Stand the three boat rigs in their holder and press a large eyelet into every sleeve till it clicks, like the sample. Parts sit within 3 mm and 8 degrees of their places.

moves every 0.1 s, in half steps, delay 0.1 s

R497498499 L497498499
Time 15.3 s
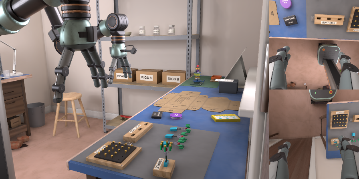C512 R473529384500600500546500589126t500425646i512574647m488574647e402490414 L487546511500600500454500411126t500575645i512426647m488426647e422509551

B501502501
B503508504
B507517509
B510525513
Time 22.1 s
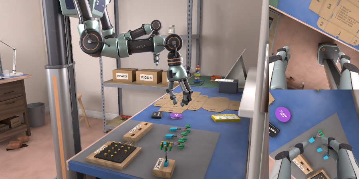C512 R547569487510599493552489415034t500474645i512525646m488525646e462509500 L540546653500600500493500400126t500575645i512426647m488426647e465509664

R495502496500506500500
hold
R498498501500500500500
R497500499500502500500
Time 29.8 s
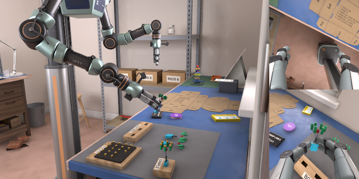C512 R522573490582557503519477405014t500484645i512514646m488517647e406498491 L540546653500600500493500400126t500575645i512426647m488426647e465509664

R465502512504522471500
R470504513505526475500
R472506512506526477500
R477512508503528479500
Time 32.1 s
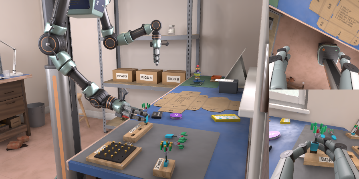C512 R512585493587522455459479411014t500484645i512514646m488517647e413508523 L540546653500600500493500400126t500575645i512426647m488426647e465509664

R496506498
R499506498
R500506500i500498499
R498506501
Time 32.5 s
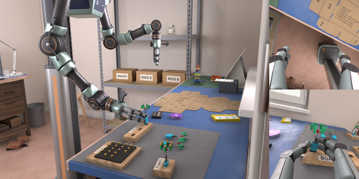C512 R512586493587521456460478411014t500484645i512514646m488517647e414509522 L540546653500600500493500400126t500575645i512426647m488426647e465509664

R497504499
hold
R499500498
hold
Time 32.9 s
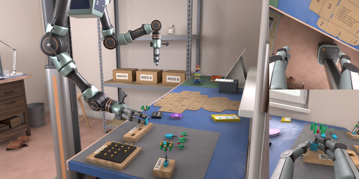C512 R512587493587521456460478411014t500484645i512514646m488517647e415509522 L540546653500600500493500400126t500575645i512426647m488426647e465509664

hold
R498506501t500508497m500492497
R498512501t500506498m500494498
R498510501t500502499i500499500m500498499
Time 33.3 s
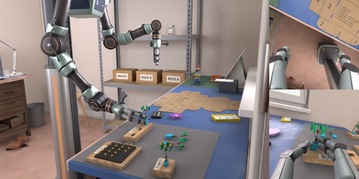C512 R512588493587521456460478411014t500484645i512514646m488517647e417510522 L540546653500600500493500400126t500575645i512426647m488426647e465509664

Rt500499500i500501500m500501500
Rt500498500i500502500m500502500
Rt500497500i500504500m500503500
Rt500496500i500505500m500504500
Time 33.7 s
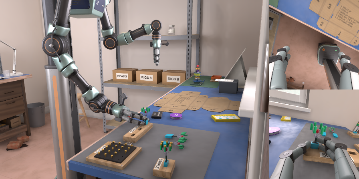C512 R512589493587522456460478411017t500483645i512515646m488519647e417510522 L540546653500600500493500400126t500575645i512426647m488426647e465509664

Rt500492500i500508500m500506500
Ri500507501
Rm500503500
hold
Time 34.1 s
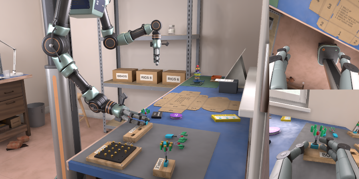C512 R512589493587522456460478411032t500475645i512523646m488524647e417510522 L540546653500600500493500400126t500575645i512426647m488426647e465509664

R497498499
R488496503i500501500
R475492510
R462488519
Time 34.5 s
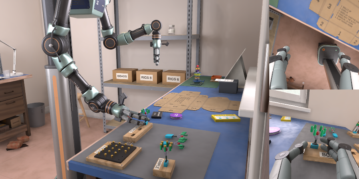C512 R511589493587522456460478411034t500474645i512524647m488525647e417510522 L540546653500600500493500400126t500575645i512426647m488426647e465509664

R457484522502498499500
R470466513509490503500
R487448502514478507500
R497442495515472512500
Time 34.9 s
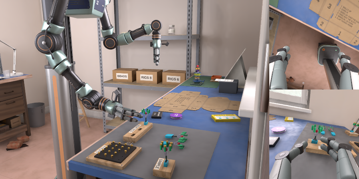C512 R504585497588524459463481409034t500474645i512525647m488525647e407506524 L540546653500600500493500400126t500575645i512426647m488426647e465510664

R498444494512468514500
R504452492506468515500
R509462489500468514500
R518470483497468517500
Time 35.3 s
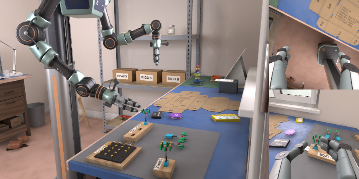C512 R504573496592537484489486402034t500474645i512525647m488525647e394495507 L540546653500600500493500400126t500575645i512426647m488426647e465509664

R521480478493470519500
R528488474492472520500
R531494472491474523500
R535496466489478527500
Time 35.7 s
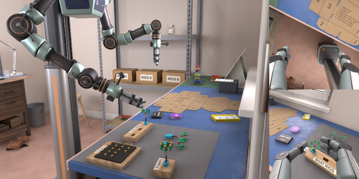C512 R509570492587549501512481403034t500474645i512525647m488525647e397491490 L540546653500600500493500400126t500575645i512426647m488426647e465509664

R539496464489482529500
R542496459490492531500
R547496456490500531500
R549496455491508533500
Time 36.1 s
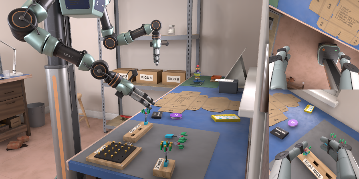C512 R516570485575565506526479406034t500474645i512525647m488525647e405490479 L540546653500600500493500400126t500575645i512426647m488426647e465509664

R547498459495514532500
R542502462499520530500
R535508466502524528500
R531514472505526525500
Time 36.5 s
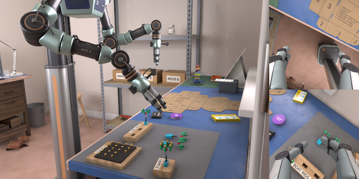C512 R526570476559581498523481404034t500474645i512525647m488525647e418495476 L540546653500600500493500400126t500575645i512426647m488426647e465509664

R528518477507526524500
R524518482507526524500
R520520484508526523500
R519520485508526523500
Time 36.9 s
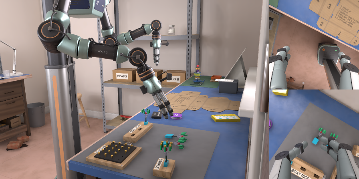C512 R533575470539592492505489401034t500474645i512525647m488525647e435503481 L540546653500600500493500400126t500575645i512426647m488426647e465509664

R516518484508524523500
R515518487510524525500
R514520488510524525500
R510518493510524525500
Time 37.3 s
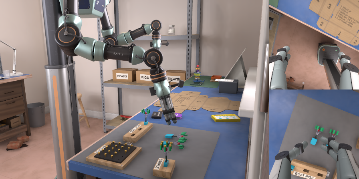C512 R536580466521598493488496401034t500474645i512525647m488525647e450505485 L540546653500600500493500400126t500575645i512426647m488426647e465509664

R507518496512522525500
R505516497512522525500
R501514497511520524500
R500508500508512516500
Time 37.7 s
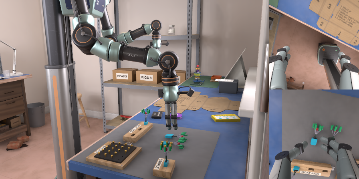C512 R538584465502600500472500404034t500474645i512525647m488525647e465503487 L540546653500600500493500400126t500575645i512426647m488426647e465509664

hold
hold
hold
hold
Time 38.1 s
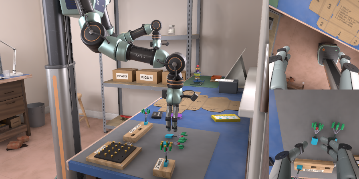C512 R538585465497600503469502405034t500474645i512525647m488525647e467503487 L540546653500600500493500400126t500575645i512426647m488426647e465509664

hold
hold
R497526499
R494550499
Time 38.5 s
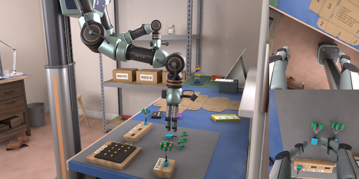C512 R538585465497600502469501405034t500474645i512525647m488525647e467503487 L540546653500600500493500400126t500575645i512426647m488426647e465509664

R496546501
R498526501
R498510501
hold
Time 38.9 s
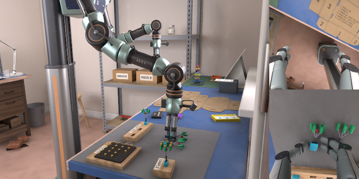C512 R537594465497600503469501405034t500474645i512525647m488525647e471502490 L540546653500600500493500400126t500575645i512426647m488426647e465509664

hold
Rt500504500i500496500m500495500
Rt500510500i500490500
Rt500507500i500495500m500495500
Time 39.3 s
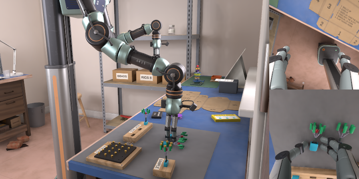C512 R537594465497600502469501405028t500477645i512522647m488522647e471502490 L540546653500600500493500400126t500575645i512426647m488426647e465509664

Ri500495500m500495500
Rt500503500i500496500m500495500
Rt500503499i500497499m500498499
Rt500510496i500492497m500493497
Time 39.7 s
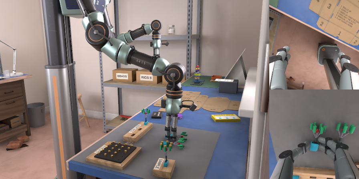C512 R537594465497600502469501405019t500482645i512518647m488518647e471502490 L540546653500600500493500400126t500575645i512426647m488426647e465509664

Rt500516493i500488495m500488495
R500496500t500516493i500488496m500487495
R500488500t500514494i500490497m500486495
R498476501
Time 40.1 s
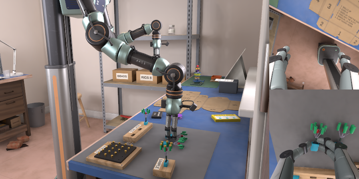C512 R537594465497600503469502405013t500485644i512514645m488518646e471502490 L540546653500600500493500400126t500575645i512426647m488426647e465509664

R497464499t500513495i500491497
R497454499i500492497m500487495
R497446499t500512495m500488496
R498446501i500493497
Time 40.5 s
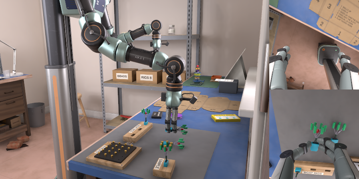C512 R537586465497600502469501405013t500485644i512513645m488517646e467503488 L540546653500600500493500400126t500575645i512426647m488426647e465509664

R498464501t500511495m500489496
Rt500511496i500494498
Rt500510496
hold
R498498501499498498500
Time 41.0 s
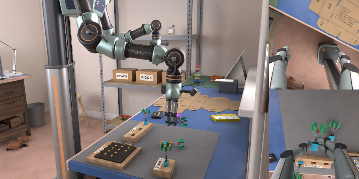C512 R537580465497600502469501405013t500485644i512514645m488517646e465503486 L540546653500600500493500400126t500575645i512426647m488426647e465509664

R497492499495490489500
R496486501490482478500m500490497
R494482502488480475500
R492482503488478472500
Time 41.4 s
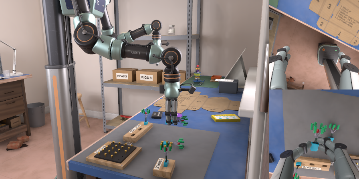C512 R537579465505600499475500403014t500485644i512514645m488517646e459504485 L540546653500600500493500400126t500575645i512426647m488426647e465509664

R491480504488476472500
R488480503489476473500
R485482506490476475500
R478484507490474475500
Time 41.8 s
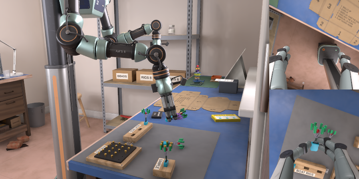C512 R536575466528596492494494400014t500485644i512514645m488518646e441503480 L540546653500600500493500400126t500575645i512426647m488426647e465509664

R473488511490474475500t500509497i500494498
R469492511492474474500
R466496514494474473500
R462498516494474473500
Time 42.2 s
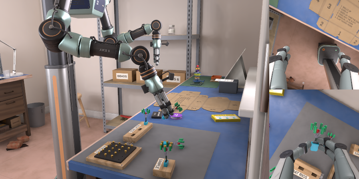C512 R531572468546589493511487401014t500485645i512514645m488517646e426497475 L540546653500600500493500400126t500575645i512426647m488426647e465509664

R459500518497476473500i500495498m500491497
R455500519499478469500t500508497
R452500518499484467500
R453500520501490466500i500496498m500492497
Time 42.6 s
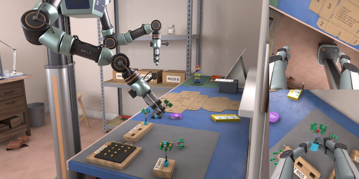C512 R522573472564577501524481405014t500485645i512514645m488517646e413490473 L540546653500600500493500400126t500575645i512426647m488426647e465509664

R453500520504498463500
R457500519504508463500
R459502518504516466500
R465502519505520468500t500510496i500494498m500490497
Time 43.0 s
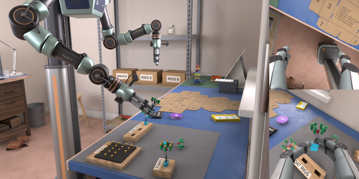C512 R515573475579561502519477405014t500485645i512514645m488517646e405489477 L540546653500600500493500400126t500575645i512426647m488426647e465509664

R468504514505524472500
R475508512505526475500
R479514512503530476500
R483516511502530477500
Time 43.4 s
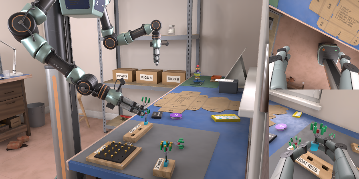C512 R508574478590543489499479402014t500485645i512514645m488517646e399493490 L540546653500600500493500400126t500575645i512426647m488426647e465509664

R487520509501532480500
R493524507498532482500
R496528505494532485500
R498530504493530486500
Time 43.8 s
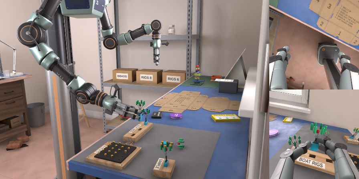C512 R505579479590528466470481406014t500485645i512514645m488517646e404502509 L540546653500600500493500400126t500575645i512426647m488426647e465510664

R498528504494520492500
R499524503
R499514498
hold
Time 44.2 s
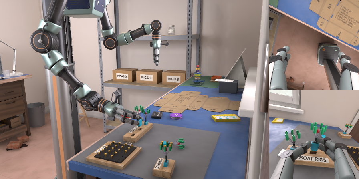C512 R505584480586522454458480411014t500485645i512514645m488517646e409506514 L540546653500600500493500400126t500575645i512426647m488426647e465509664

hold
hold
hold
hold
hold
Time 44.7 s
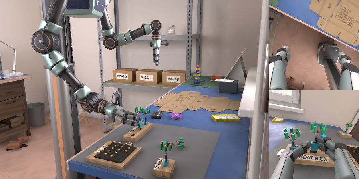C512 R505584479586522455459480411014t500485645i512514645m488517646e410506514 L540546653500600500493500400126t500575645i512426647m488426647e465509664

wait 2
R498502501501498502500
R497508499502496503500
R497508499
R499506498
R500506500
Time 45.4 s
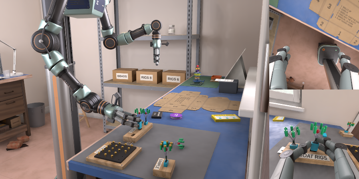C512 R505586479587524457461480410014t500485645i512514645m488517646e410507513 L540546653500600500493500400126t500575645i512426647m488426647e465509664

R500504500
R498502501
hold
hold
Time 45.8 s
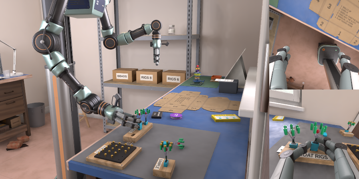C512 R505587479587524456460480410014t500485645i512514645m488517646e411507513 L540546653500600500493500400126t500575645i512426647m488426647e465509664

hold
R497506499
R497510499t500507497i500496499m500493497
R500508500t500502499i500499500m500497499
Rt500499500i500501500m500501500
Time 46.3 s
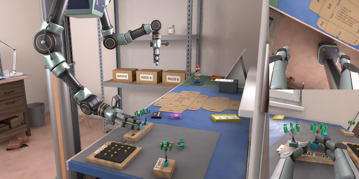C512 R505588479587524456461480410014t500485645i512514645m488517646e412507513 L540546653500600500493500400126t500575645i512426647m488426647e465509664

Rt500498500i500502500m500502500
Rt500497500i500503500m500503500
Rt500496500i500504500m500504500
Rt500492500i500507500m500506500
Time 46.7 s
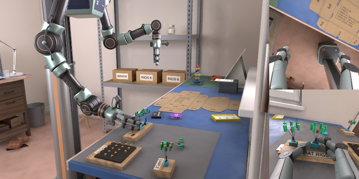C512 R505589479587524456460480410019t500482645i512516645m488520646e413508513 L540546653500600500493500400126t500575645i512426647m488426647e465509664

Ri500507501m500504500
Ri500506501
Rm500501500
R496498501
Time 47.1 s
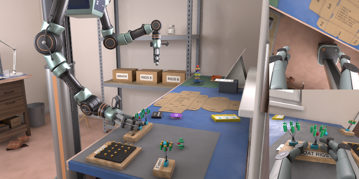C512 R505589479587524456460480410032t500475645i512523646m488524647e413508513 L540546653500600500493500400126t500575645i512426647m488426647e465509664

R486496505
R476492511i500501500
R462488519
R456484520501498502500
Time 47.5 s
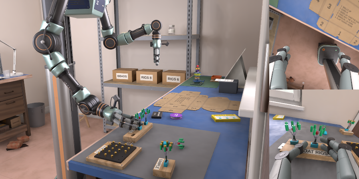C512 R502588481587524456460480410033t500474645i512524646m488525647e409506514 L540546653500600500493500400126t500575645i512426647m488426647e465509664

R470468513504488507500
R488454501507476510500
R497450495506468515500
R499454496504466517500
